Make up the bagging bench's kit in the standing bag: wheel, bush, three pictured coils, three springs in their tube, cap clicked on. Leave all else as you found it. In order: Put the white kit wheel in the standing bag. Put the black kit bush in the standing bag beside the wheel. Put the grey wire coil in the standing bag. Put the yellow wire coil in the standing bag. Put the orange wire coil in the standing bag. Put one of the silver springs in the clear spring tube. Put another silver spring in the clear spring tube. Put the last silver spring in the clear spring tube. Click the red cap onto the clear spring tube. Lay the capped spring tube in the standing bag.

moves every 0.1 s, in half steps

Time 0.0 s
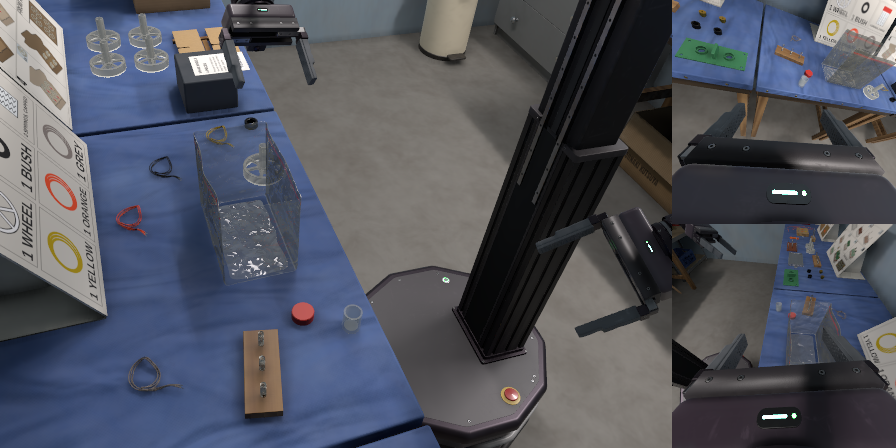C545 R492632455532546417411486457110e510556565 L587650374416554490474477594110e634548348

R502498501 L502498501
B504502502
B515506505
B527510509
R494504495 B535513512
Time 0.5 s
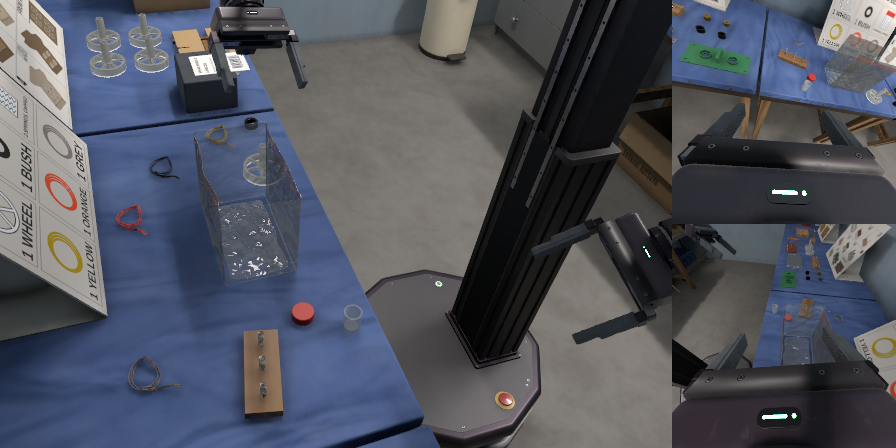C545 R487632449534546418411486456110e504556559 L584649369416553488472477593110e631548345

B533512512
B524509508
L506498505 B510504503
hold
hold
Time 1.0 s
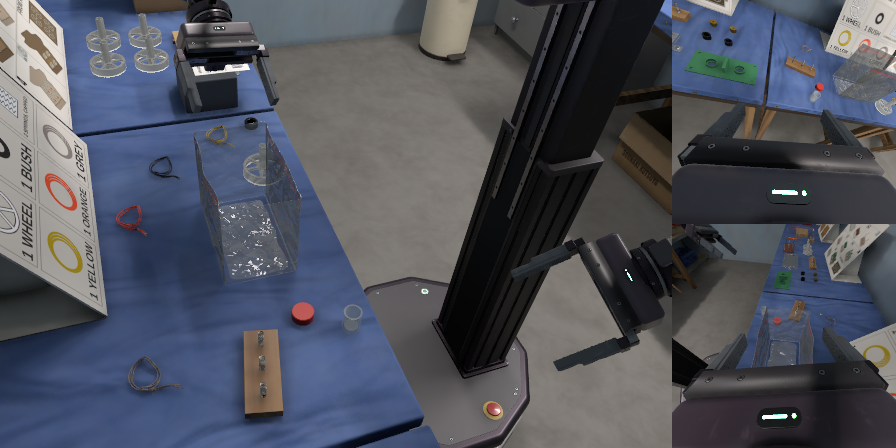C545 R479632440536546419412486454110e493555551 L578649362417554487470477593110e626549338

hold
hold
hold
hold
hold
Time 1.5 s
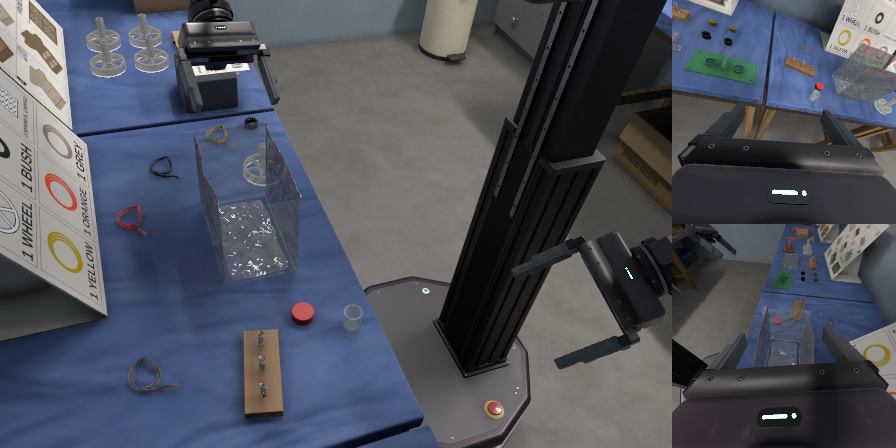C545 R478633439536546419412487454110e493556550 L577650361417554487470477592110e626548339

hold
hold
R504502511502506501460 L502498504
R503510515503514500460
R502518525506524499460
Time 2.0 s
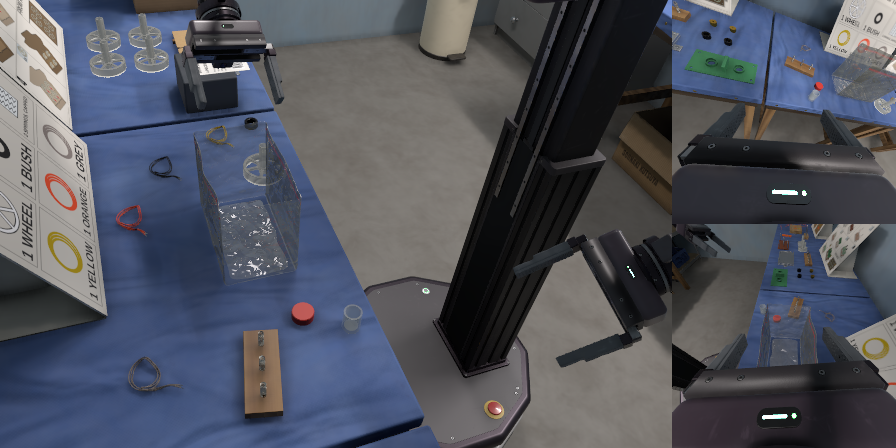C545 R480634442530547417409487460110e495556553 L578650362417554486470477593110e626548339

R506520534507530498500
R509522539507534498500
R510524542508536499460
R508526540508538499460
R508528535507536498473
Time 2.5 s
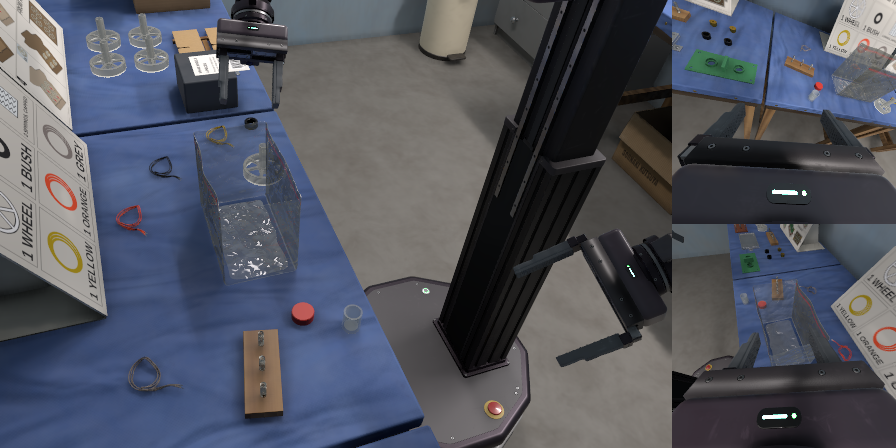C545 R481640452505553415401490488070e505556564 L578649362417554486470477593110e626548339

R509528533507536498500
R509528533508536496500
R510528532507536495500
R511528530507536495500
R513530529507536495500
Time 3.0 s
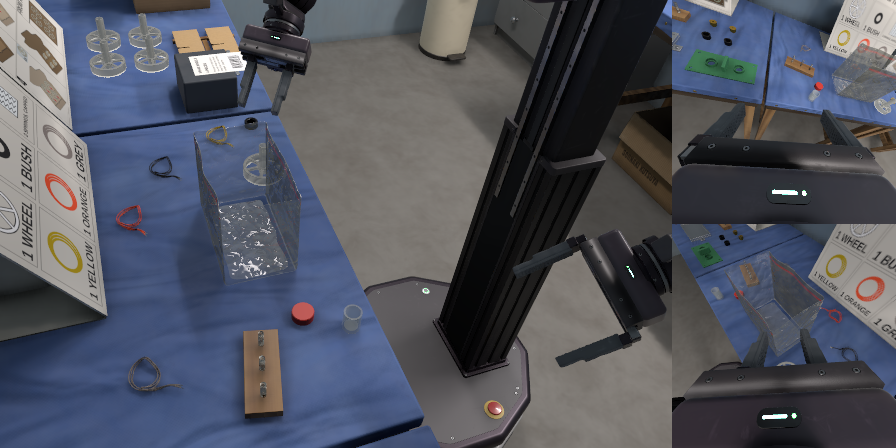C545 R484649461476560424404494526046e512557569 L578649362417554486470477593110e626548339

R512530526507536495500
R512528523507536495500
R513528521507536495500
R513530521505536494500
R515532520502536494500
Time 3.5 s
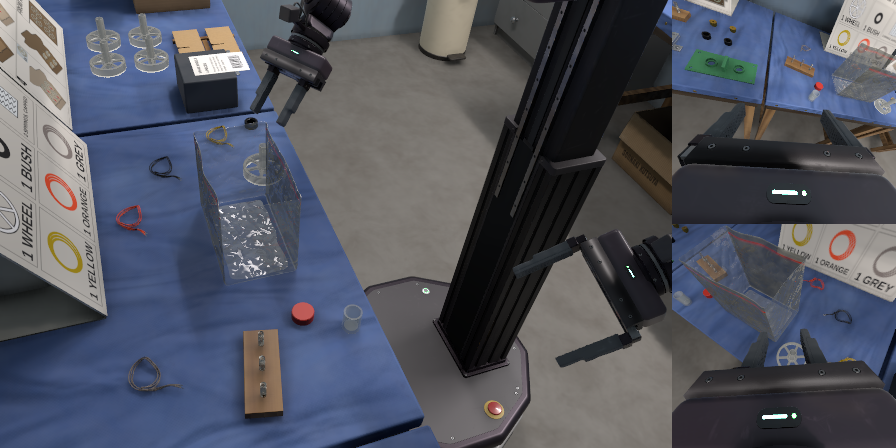C545 R487657466457565437416497554046e514563569 L578649362417554486470477593110e626548339

R515532523504536495500
R515532526505536494500e500534482
R514532527504536493500
R511528527502534491500
R509520520502526494500
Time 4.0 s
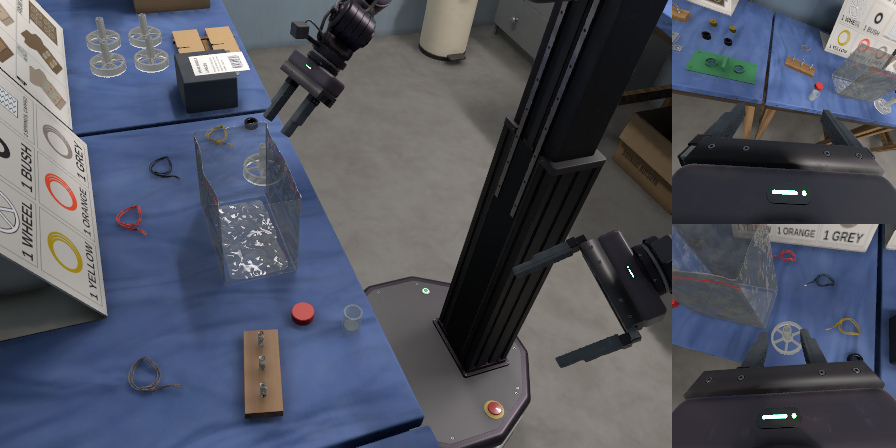C545 R490666473444571457439500579046e515572564 L578650362417554486470477593110e626548338

R505510512503518497500
hold
R500500503500502500500
hold
hold
R494512495
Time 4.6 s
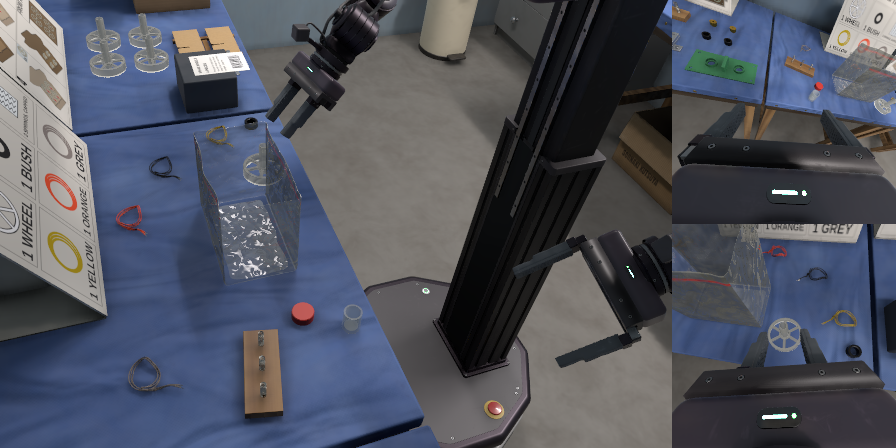C545 R490667474442572462445500584046e515574563 L578649362417554486470477593110e626548338

R483524489
R476536482
R473542483500500500476
R477534487
R486522491
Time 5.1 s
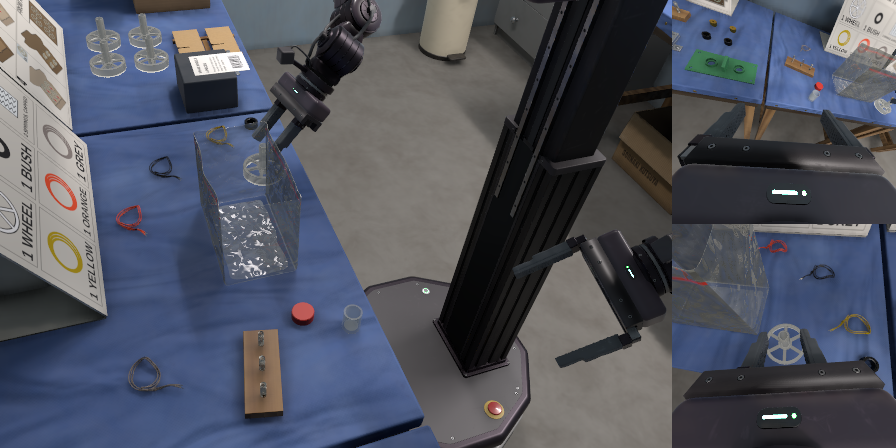C545 R485676470442572462445500584046e514579557 L578650362417554486470477593110e626548339

R495510496
hold
hold
R500498503500500500478
hold
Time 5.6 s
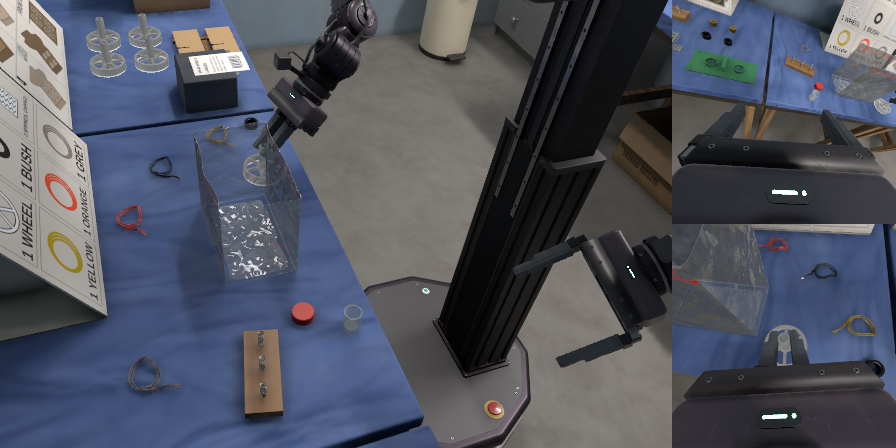C545 R483678469442572462445500584016e513580556 L578649362417554486470477593110e626548339

hold
hold
R502496501
R503482503
R502468501
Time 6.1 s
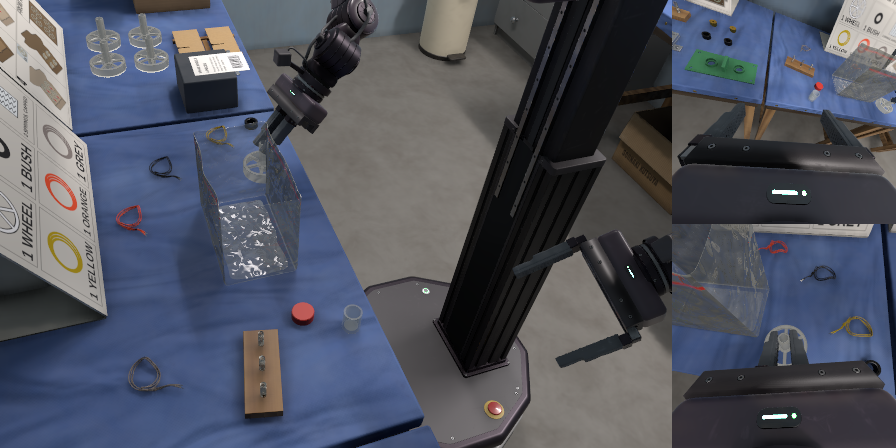C545 R483675470442572462445500584015e513579557 L578649362417554486470477593110e626548339

R502460501
R502462501
R500476503
hold
hold
hold
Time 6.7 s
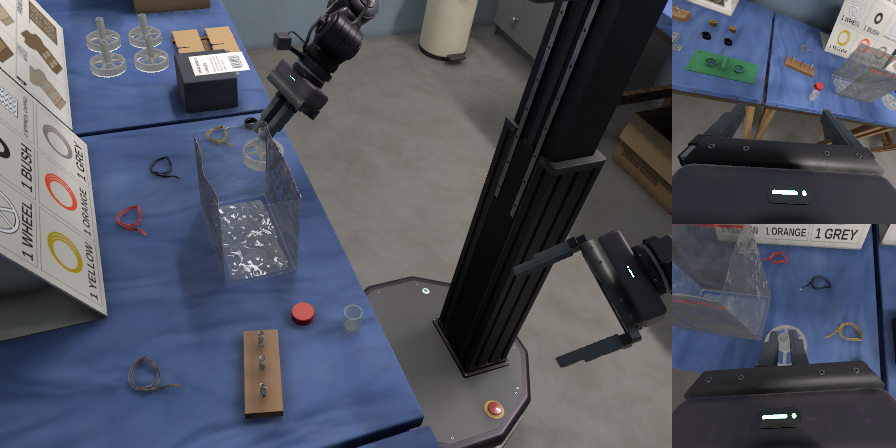C545 R483669470442572462445500584015e513576560 L578649362417554486470477593110e626548339

R500480500
R497458500500500497500
R488432498502502491500
R478414495503504487500
R477410494503504484500
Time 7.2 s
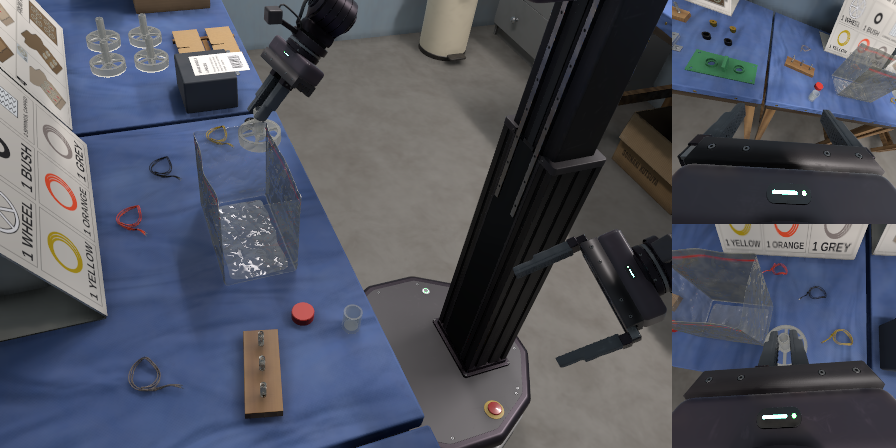C545 R481658469445575463446502584015e512567565 L578649362417554486470477593110e626548339

R477416494504504483500
R479424488504502483500e477468497
R481430476504502483500e458484473
R488440459504504483500e442504447
R496452432504504480500e429524413
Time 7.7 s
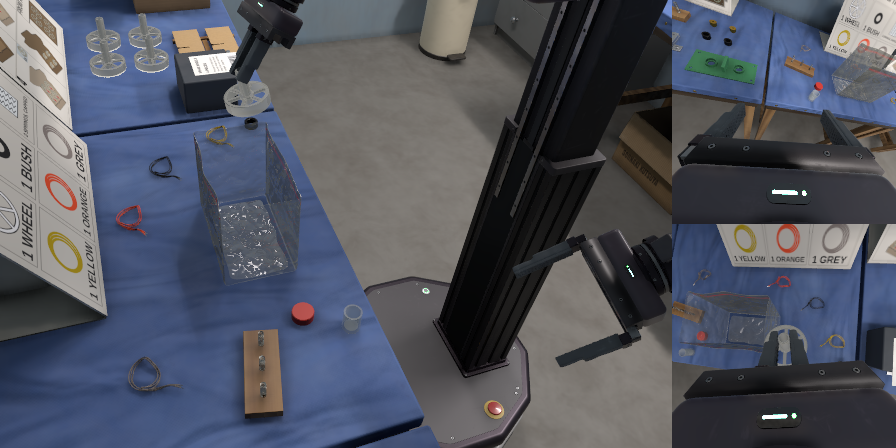C545 R475635462457584467450508586015e504560562 L578649362417554486470477593110e626548338

R504464407502502478500e422526384
R507476394503502477500e425520371
R508484393503502477500e441514371
R512488391501500477500e451494377
R514490395501500480500e456468386
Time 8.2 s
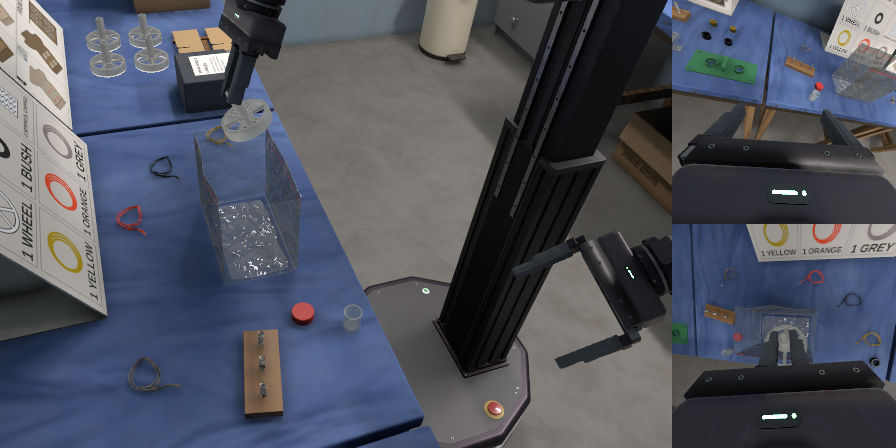C545 R476629434476592470454516587015e487564529 L578650362417554486470477592110e626548339

R512498404501500483500e470470398
R511514421499500486500e491494417
R508540452499500492500
R504564480498498496500
R503586497e518546497
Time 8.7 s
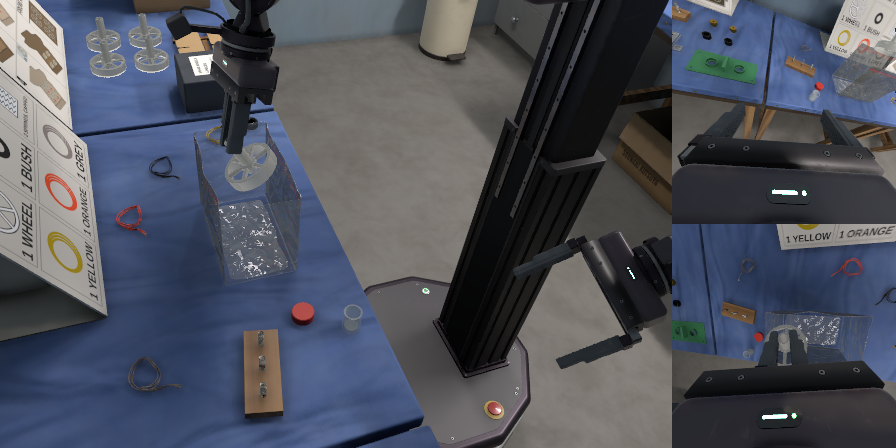C545 R478637415486595471455520587015e484563510 L578650362417554487470477593110e626548339

R502602504e523552498
R502610504
R502606501
R500598503
R502584504499500502518
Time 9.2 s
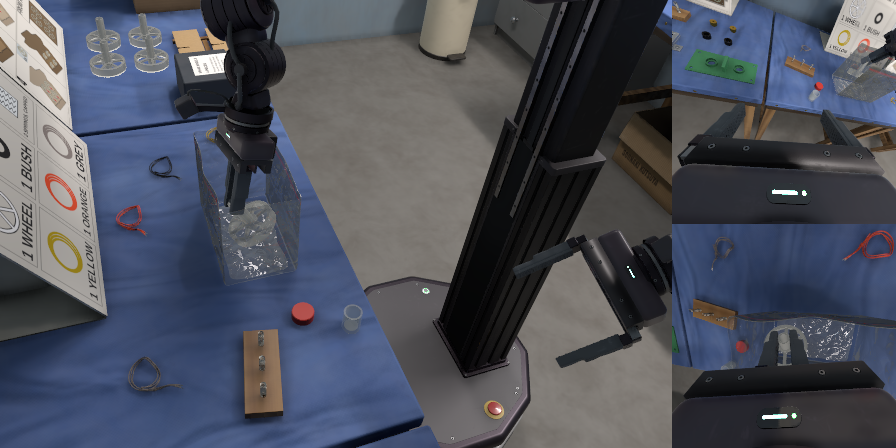C545 R479663415487595470455521587015e490576508 L578650362417554486470477593110e626548339

R501560506
R502536504
R502514504
R502502504
hold
